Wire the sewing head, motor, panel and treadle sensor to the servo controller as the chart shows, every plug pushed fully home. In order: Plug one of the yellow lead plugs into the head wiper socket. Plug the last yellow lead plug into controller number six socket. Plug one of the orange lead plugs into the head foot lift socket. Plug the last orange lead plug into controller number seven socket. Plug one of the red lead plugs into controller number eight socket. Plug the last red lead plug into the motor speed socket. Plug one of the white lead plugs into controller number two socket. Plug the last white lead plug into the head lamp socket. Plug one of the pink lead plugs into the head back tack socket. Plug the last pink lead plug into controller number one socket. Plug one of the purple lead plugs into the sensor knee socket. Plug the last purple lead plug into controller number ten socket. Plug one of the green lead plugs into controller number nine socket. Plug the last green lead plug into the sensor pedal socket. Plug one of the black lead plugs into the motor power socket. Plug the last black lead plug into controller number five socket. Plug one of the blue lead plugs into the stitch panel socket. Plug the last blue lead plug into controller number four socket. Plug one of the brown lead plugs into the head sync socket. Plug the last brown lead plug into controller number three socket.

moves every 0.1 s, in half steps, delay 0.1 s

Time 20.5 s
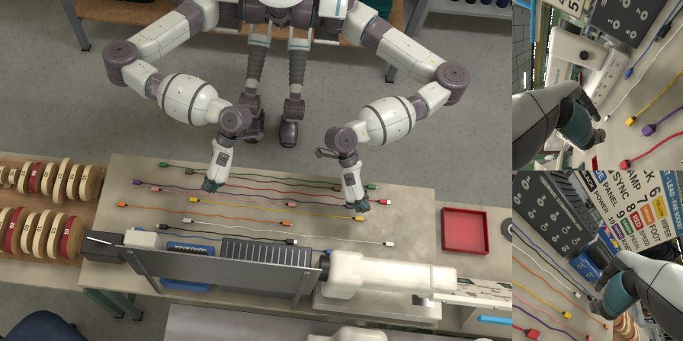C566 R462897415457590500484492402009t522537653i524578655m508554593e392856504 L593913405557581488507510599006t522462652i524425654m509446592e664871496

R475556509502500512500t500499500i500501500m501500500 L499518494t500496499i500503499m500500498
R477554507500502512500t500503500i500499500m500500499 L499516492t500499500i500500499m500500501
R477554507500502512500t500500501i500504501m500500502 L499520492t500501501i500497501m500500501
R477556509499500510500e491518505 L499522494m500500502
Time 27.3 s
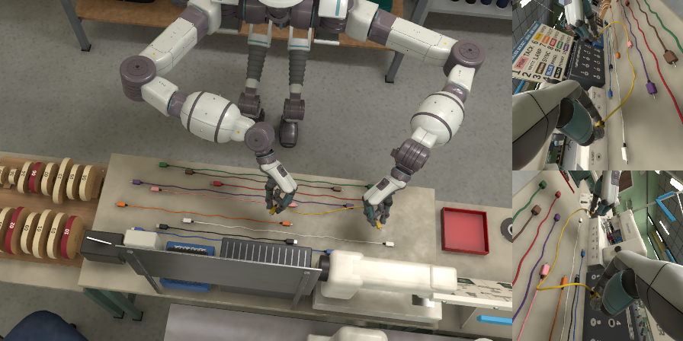C566 R523911396481582446589490455002t520542653i524573655m509556578e409861490 L604914388508582443596509526001t520457653i525427656m509444579e681874520

R570512450500460498500 L517502457500538500500
R563516443500462498500 L512508452502534500500
R554518436500468498500 L511510444500530500500e462508442
R539516440500478498500 L503510447500522500500e463504446
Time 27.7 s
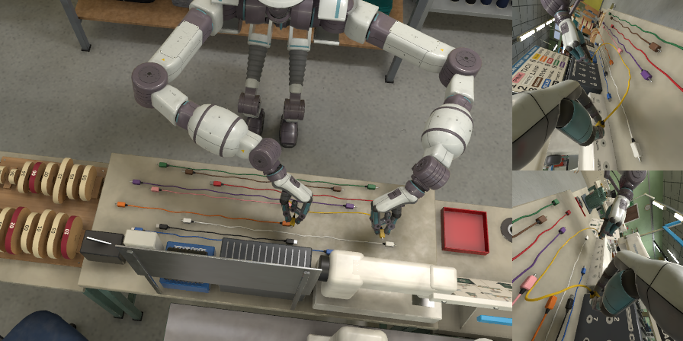C566 R536913387494582443597491477002t520542653i524573655m509556578e421864484 L606914379495582443600509504001t520457653i525427656m509444579e675877510

R522514453500486498500 L500510456500512500500
R508508471 L499508474500506500500
R502500488500498498500 L501500490500502498500t503488496i502514495
Rt503514496 L502498500t502492498i500509497
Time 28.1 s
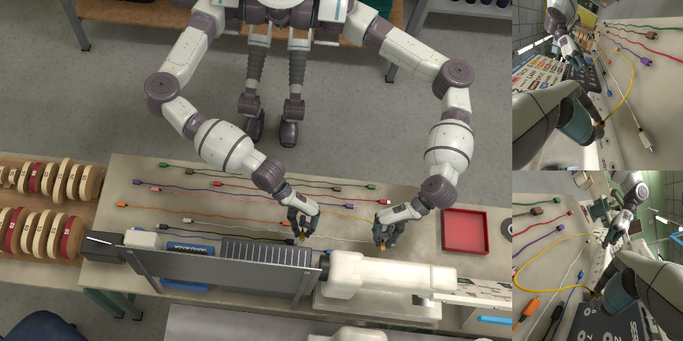C566 R540915378500582443598490485002t520542653i524573655m509556578e426868481 L606917371489582443599509495001t520457653i525427656m509444579e670878503

Rt503509498i502490497 Lt502493498i500508497
Rt502506499i501493498
Rt502507498 Li501508498
hold
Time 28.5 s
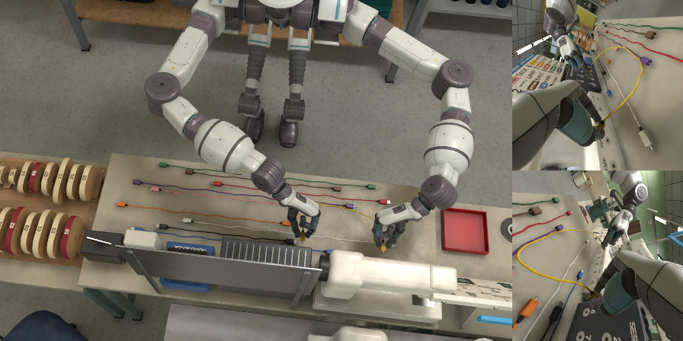C566 R540915378500582443598489485003t521541654i524573655m509556578e426868481 L606916371490582443600508495003t521458653i524427655m509444579e670878503

hold
R497518494e502502500 L501516494
R496536486498502500500t501509498i501492498 L502534484t502490498i502510497
R493552479498504502500i502491497 L501548478
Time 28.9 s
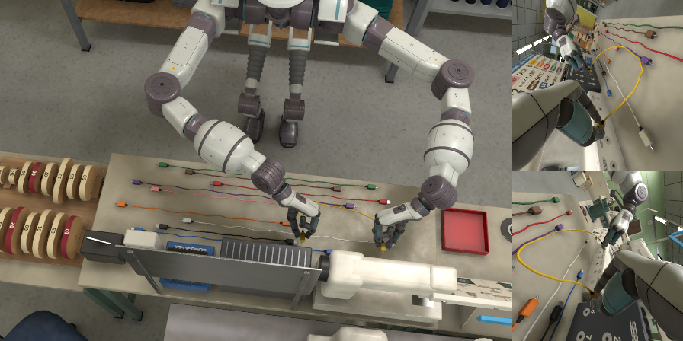C566 R540917378500582443598489485003t521541653i524573655m509556578e427869481 L606918371490582443600508495003t521458653i524427656m509444579e669878502

R493556477 L503552475
R495544478498504500500t502510497 L503544477498500500500
R498532482 L502532482i501511497
R498516484 L498516486
